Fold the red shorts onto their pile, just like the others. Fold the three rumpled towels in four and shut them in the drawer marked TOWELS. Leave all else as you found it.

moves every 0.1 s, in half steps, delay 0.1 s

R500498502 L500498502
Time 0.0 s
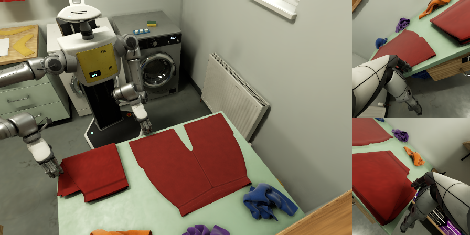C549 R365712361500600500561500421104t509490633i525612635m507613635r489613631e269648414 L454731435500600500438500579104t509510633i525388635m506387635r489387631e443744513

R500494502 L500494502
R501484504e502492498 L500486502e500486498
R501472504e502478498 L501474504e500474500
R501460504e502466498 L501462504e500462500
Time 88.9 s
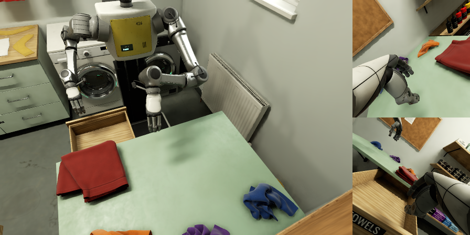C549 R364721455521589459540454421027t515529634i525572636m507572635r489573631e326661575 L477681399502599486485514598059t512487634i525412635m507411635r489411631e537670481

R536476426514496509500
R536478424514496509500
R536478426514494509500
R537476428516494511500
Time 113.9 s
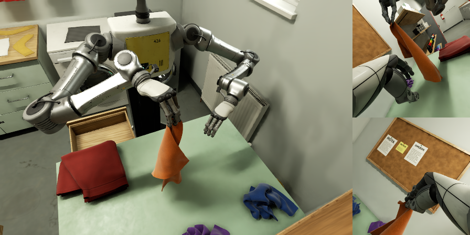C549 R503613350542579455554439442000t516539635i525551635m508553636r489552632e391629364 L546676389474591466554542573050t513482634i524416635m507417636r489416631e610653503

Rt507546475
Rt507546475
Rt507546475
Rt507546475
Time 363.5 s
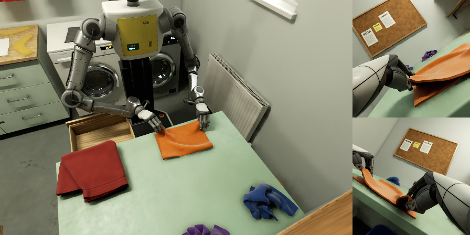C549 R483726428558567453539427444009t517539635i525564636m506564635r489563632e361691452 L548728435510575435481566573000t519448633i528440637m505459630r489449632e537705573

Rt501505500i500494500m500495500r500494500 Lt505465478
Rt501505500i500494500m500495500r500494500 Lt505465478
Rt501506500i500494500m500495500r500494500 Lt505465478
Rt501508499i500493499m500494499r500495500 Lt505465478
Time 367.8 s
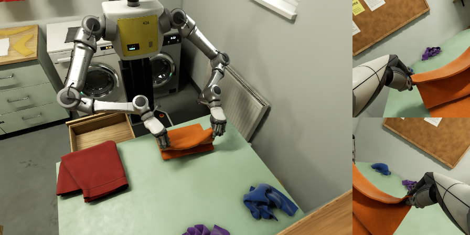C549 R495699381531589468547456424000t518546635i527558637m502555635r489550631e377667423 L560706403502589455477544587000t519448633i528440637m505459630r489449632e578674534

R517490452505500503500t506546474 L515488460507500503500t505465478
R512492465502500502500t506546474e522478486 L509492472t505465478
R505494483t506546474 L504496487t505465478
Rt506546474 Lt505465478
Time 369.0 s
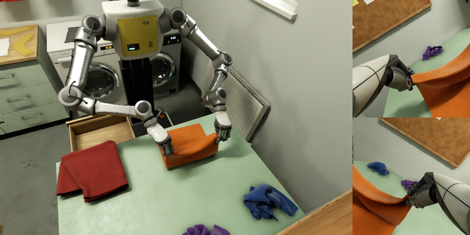C549 R499697372530591471548459422000t518546635i527558637m502555635r489550631e383661419 L563705395500591458477541588000t519448633i528440637m505459630r489449632e579669525

R491504518498500498500t506546474 L492502514498500498500t505465478
R487510529t506546474 L490506524t505465478
R483514540495500497500t506546474 L486508531496500499500t505465478
R481518547493500497500t506546474 L483512538493500497500t505465478
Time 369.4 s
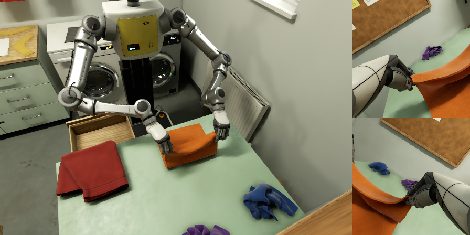C549 R497699376531590469547458423000t518546635i527558637m502555635r489550631e381663421 L562706399501590457477542588000t519448633i528440637m505459630r489449632e579671528

R479524551493500497500t506546474e480534524 L482516542491500498500t505465478
R480526553493500497500t506546474e480532524 L482518544493500497500t505465478e486530542
R480528553493500497500t506546474e481534528 L484518542493500497500t505465478e483530540
R479528551493500497500t506546474e481536530 L483520540493500497500t505465478e479532541
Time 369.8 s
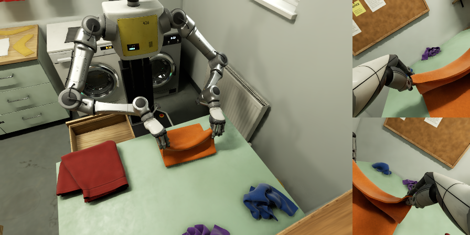C549 R493703386533588465546452425000t518546635i527558637m502555635r489550631e377670426 L559709407503588452478547585000t519448633i528440637m505459630r489449632e576677537

R481530551493500497500t506546474e484536532 L482522542491500498500t505465478e474536544
R481530551493500495500t506546474e484534532 L484522542491498496500t505465478e472536544
R481530549493502495500t506546474e484534534 L484524542491498498500t505465478e468536543
R481532549491502496500t506546474e485536538 L483526540491500498500t505465478e462538544
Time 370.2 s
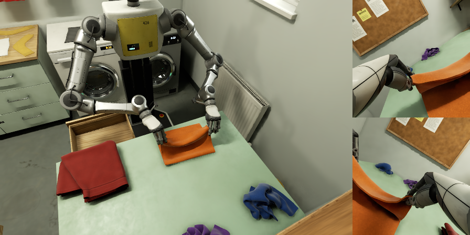C549 R490709395535585461545448427000t518546635i527558637m502554635r489550631e373677433 L556713414505585448479552583000t519448633i528440637m505459630r489449632e572684546

R481534549491502496500t506546474e485536540 L483526540491500496500t505465478
R481538547489502496500t506546474e486536542 L483528540491500496500t505465478
R480538545489502494500t506546474e488534541 L483530540489498496500t505465478
R484538544489502494500t506546474e489530539 L485530538489498496500t505465478
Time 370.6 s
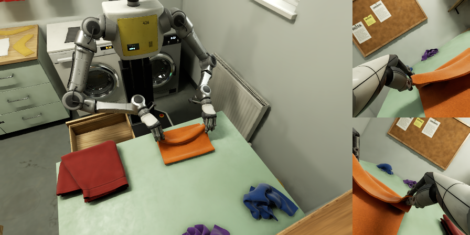C549 R486717405537581453542441431000t518546635i527558637m502554635r489550631e369685441 L553719423507581442480558579000t519448633i528440637m505459630r489449632e563692557

R486536542491502496500t506545474 L485528536491500498500t505465478
R486530533493502495500t506545474 L487524529491500498500t505465478
R489524527495500497500t506545474 L490520522t505465478
R493516516496500499500t506545474 L494512513496500499500t505465478
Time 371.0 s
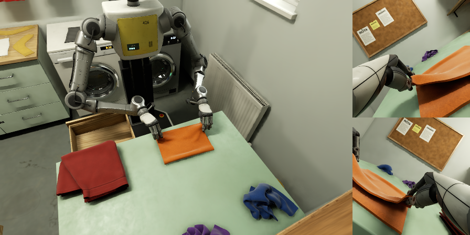C549 R483723413539576448539435434000t518546635i527558637m502554635r489550631e367691449 L550725430509577437481563575000t519448633i528440637m505459630r489449632e550700566

R497506507t506545474 L497504507t505465478
Rt506545474 Lt505465478
Rt506545474 Lt505465478
Rt506545474 Lt505465478
Rt506545474 Lt505465478
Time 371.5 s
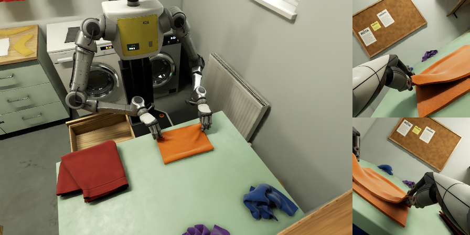C549 R483725414539575447539434435000t518546635i527558637m502554635r489550631e367692451 L550726431509576436481564574000t519448633i528440637m505459630r489449632e545702568

Rt506545474 Lt505465478
Rt506545474 L498498500t505465478
Rt506545474 Lt505465478
Rt506545474 Lt505465478
Rt506545474 Lt505465478
Rt506545474 Lt505465478
R498500502t506545474 Lt505465478
R497502505t506545474 L497500505t505465478
R493504507t506545474 L498502511t505465478
R490506512498502498500t506545474 L497504515498498498500t505465478
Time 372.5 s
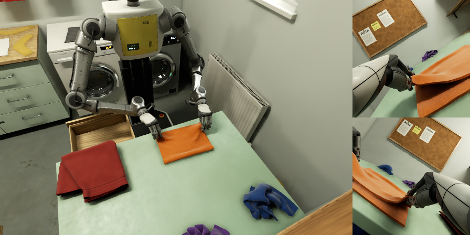C549 R483725414539575447539434435000t518546635i527558637m502554635r489550631e367692451 L550726431509576436481564574000t519448633i528440637m505459630r489449632e545702568

R489508516t506545474 L497506517t505465478
R489510516t506545474 L496508519500498498500t505465478
R489508514498500500500t506545474 L497506517t505465478
R490508512t506545474 L497506515498500498500t505465478
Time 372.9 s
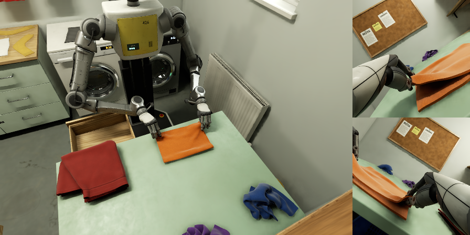C549 R481727417539575446538434435000t518546635i527558637m502554635r489550631e365693453 L549727434511576436481565574000t519448633i528440637m505459630r489449632e541704571

R494506509498500500500t506545474 L498504511t505465478
Rt506545474 L497500507t505465478
R498500502t506545474 Lt505465478
Rt506545474 Lt505465478
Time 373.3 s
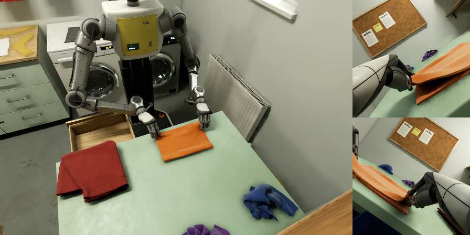C549 R480729419539574445538433436000t518546635i527558637m502554635r489550631e364694455 L549728436511575435482566573000t519448633i528440637m505459630r489449632e537705573

Rt506545474 Lt505465478
Rt506544475i492472486 Lt504466478i491531485m500501499
Rt503530485i495482492m504494496r500506501 Lt502479488i494520491m500493502r500494500
Rt500503496i498502499m504508500r500519504 Lt498504499i497502497m501479506r500484501
Rt498486499i498510498m503516501r500519501 Lt496520502i497490499m501476506r500482500
Rt497483499i497514498m502516500r500511499 Lt496523502i496488498m501481504
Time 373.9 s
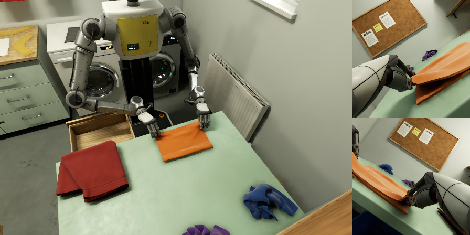C549 R480729419539574445538433436000t518546635i528559637m505556635r489556632e364694455 L549728436511575435481566573000t519448632i529439637m505454631r489443632e537705573

Rt497481500i498513498m501512500r500507498 Lt496523502i497490498m501486502r500493499
Rt499492500i500506500m501504500 Lt499509500i499496499
Rt500499500i500500501m500500501r500503500 Lt500501500
Rt500501501m500498500 Lt500498500i500502501m500498500
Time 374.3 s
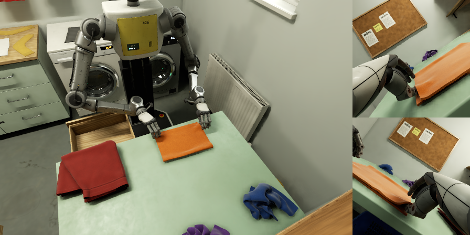C549 R480729419539574445538433436027t515529634i524573634m507572635r489570631e364694455 L549728436511575435481566573026t515472634i524428635m507431635r489429631e537705573

Rt500501501
Lt500499500
hold
hold
R489498504e493494493 L509498506502502500500
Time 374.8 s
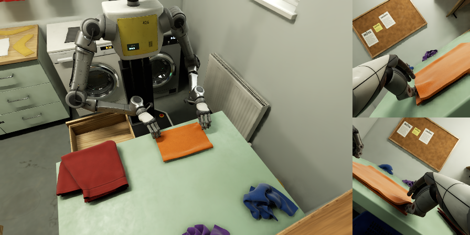C549 R480729419539574445538433436024t515531635i525571636m507571635r489571631e364694455 L549728436511575435481566573024t515470634i524430636m507429636r489429631e537705573

R479496506502498502500 L518496511504504501500
R471494508 L527494515506506501500
R469490510505494503500 L530492517506508501500
R473486507507490507500 L529488513508512500500
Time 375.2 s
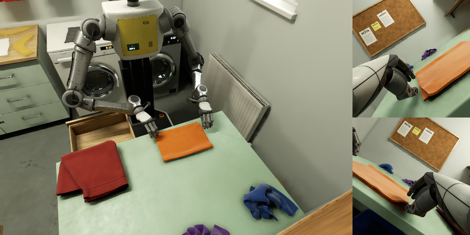C549 R475728420539575447539434436024t515531635i525571636m507571635r489571631e361692454 L553728438509577437484563576024t515470634i524430636m507429636r489429631e544701575

R478480502508486511500 L524482508512516500500
R483474497509482513500 L521476502516518499500
R487468496511480514500 L518470499516518497500
R491462498513480514500e480440449 L515464495516518497500
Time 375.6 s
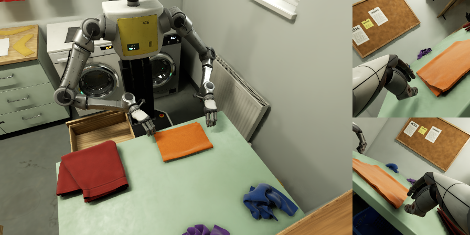C549 R472725420538580454549441436024t515531635i525571636m507571635r489571631e354686450 L558725440503582443491557581024t515470634i524430636m507429636r489429631e564688574

R494458499511482514500e486440448 L513462493516516499500
R496462499508484511500e492448457 L509464492512512500500
R496472501505488507500 L505472493508510498500
R496484501505494503500 L502482498
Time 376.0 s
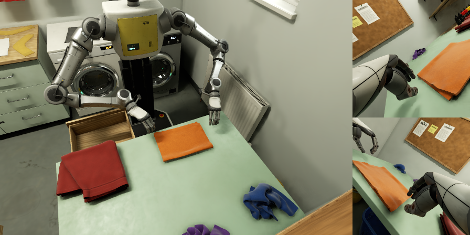C549 R470717420535587467564451440024t515531635i525571636m507571635r489571631e350674440 L560718438499588452502548587024t515470634i524430636m507429636r489429631e582670568

R498492502502498502500 L500490500502502500500
hold
hold
R500492500500494502500t500499500i500501500m500501500r500501500 L499492494502506500500t500502500i501498500m500498500r500498500
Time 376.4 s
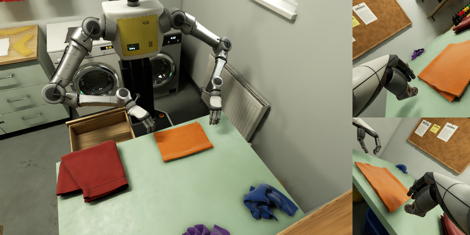C549 R470716420535588469565453440024t515531635i525571636m507571635r489571631e350671438 L561717438498588453504547588024t515470634i524430636m507429636r489429631e585665566

R500484500501488506500t499495500i500504500m500505500r500505500 L500484488506512497500t499505500i501494500m500495500r500495500
R504478499504482507500t499492500i500508500m500508500r500508500 L500474478509520496500t499508500i500491500m500491500r500492500
R508474500506476509500t498490499i500510500m500511500r500510500 L499470472511526496500t498510500i500489500m500490500r500490500
R513472502506472511500t499491499i500509500m500509500r500509500 L496468468513528495500t499508500m500492500r500492500
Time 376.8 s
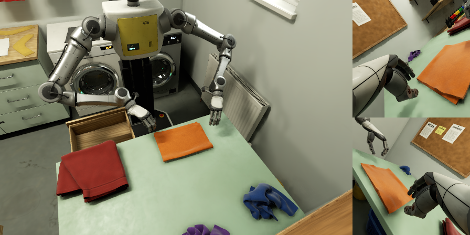C549 R471713421534590473573457446035t514525635i525576636m507576635r488577631e349667435 L560714434495590457514543589037t514475634i525423636m507423636r489422631e589658560

R515472503507468513500 L493470465513530495500
R517476503507468513500e524418446 L489470463513532495500
R521478504507468513500e530418447 L486474462516532497500
R523482504507468513500 L486478462515532495500
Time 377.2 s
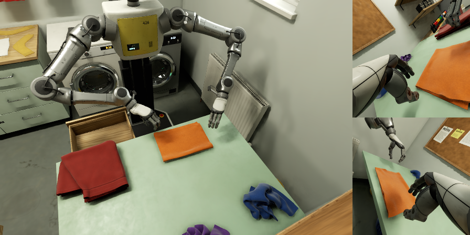C549 R475708421530594484586466463049t513518634i525584636m507584635r488584631e352653425 L559708427490594467535534587049t513482634i525417636m507417636r489416631e596639544

R525486503507468515500 L484482460515532495500
R525488505507468515500 L480486461515532495500
R528490507507468513500 L478488461513532495500e477452403
R530496506504468511500 L476494460511532494500e471472406
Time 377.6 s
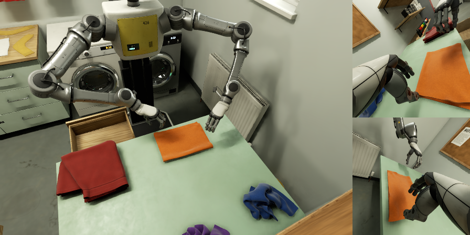C549 R480706422523597495596477483050t513518634i525584636m507584635r488584631e361637416 L555706419487597480555524580049t513482634i525417636m507417636r489416631e595621524

R534500508502468510500 L472500461509532492500e466482411
R538504509500466508500 L465504458507532493500
R541506510500466508500 L461506457507534493500
R545512512500466510500 L457512456507534493500
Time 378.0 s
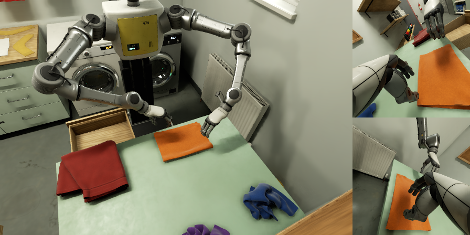C549 R488707424517599500598483506050t513518634i525584636m507584635r488584631e375624409 L549707411488599488573516566049t513482634i525417636m507417636r489416631e589617506

R549514511498468511500 L454514454505532493500
R549518513498470509500 L453518456505530493500
R545518514499472506500 L453518460505528493500
R537514511499476506500 L459516469503524493500
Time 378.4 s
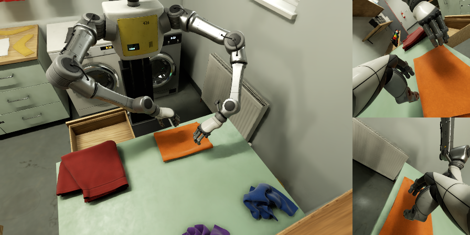C549 R498711426510599503595490528050t513518634i525584636m507584635r488584631e396613407 L541710401491599495587510547049t513482634i525417636m507417636r489416631e578619489

R528510507499482504500 L469512478501518496500
R515506505 L482506489
L491500498502502498500
L498498502
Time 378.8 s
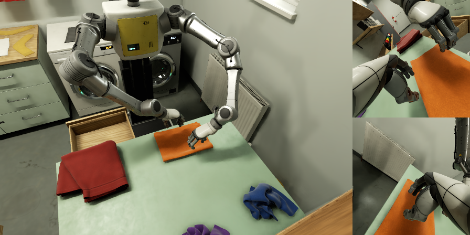C549 R503713427507600503592492538050t513518634i525584636m507584635r488584631e410609408 L535713397493600497592508538049t513482634i525417636m507417636r489416631e570623480

hold
hold
R498498502 L498498502
R501500504 L494500503
R507504505 L484504503
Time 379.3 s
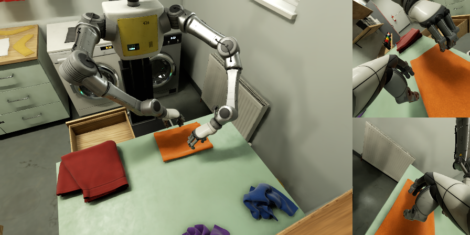C549 R503713427507600503592492538050t513518634i525584636m507584635r488584631e410609408 L536713397494600498592507538049t513482634i525417636m507417636r489416631e570622480

R514510508498500502500 L474508503
R520516510 L466514505500500498500
R524520510498500502500 L462520505
R522524510 L462524505502500498500
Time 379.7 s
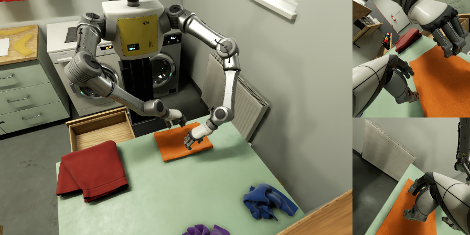C549 R506716428506600502592494538050t513518634i525584636m507584635r488584631e414610409 L530716397494600498592506538049t513482634i525417636m507417636r489416631e569623479

R520528508498500502500 L466528505502500498500
R516530509 L472530503
R511530506 L480530504500500498500
R507532505498500500500 L488530502
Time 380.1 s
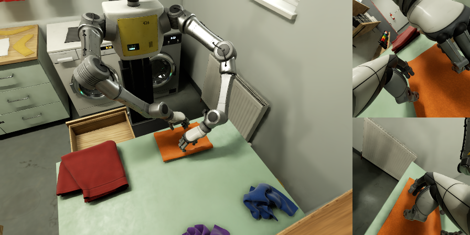C549 R511722430504600502592495538050t513518634i525584636m507584635r488584631e420615410 L524722398495600499592505538049t513482634i525417636m507417636r489416631e566626477

R503532504 L492532502500500498500
R498532502 L494534503
R496530501500500500500 L498530502
R498524502 L498522500
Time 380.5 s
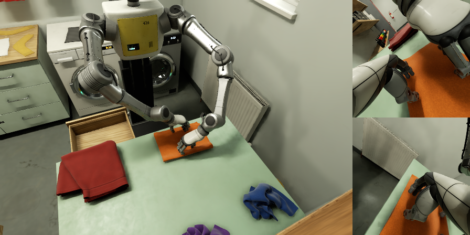C549 R511729430504600502592496538050t513518634i525584636m507584635r488584631e422621411 L523729398496600499592504538049t513482634i525417636m507417636r489416631e564632476

R498514502 L498514502
R498508502
Rt500501501 Li500499500
hold
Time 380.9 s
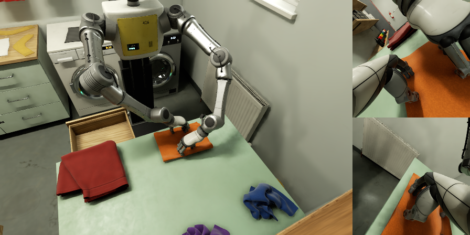C549 R511731430504600501592496538050t513517633i524583636m507583635r488584631e423624411 L523731398496600498592504538049t513482634i525417636m507417635r489416631e563634476

Lm499499500
Rt501503500i500496500m500497500r500496500 Lt501496500i500504500m500504500r500503500
Rt501505500i500495500m500496500r500495500 Lt501495500i500505500m500505500r500505500
Rm500496500r500495500 Li500505500
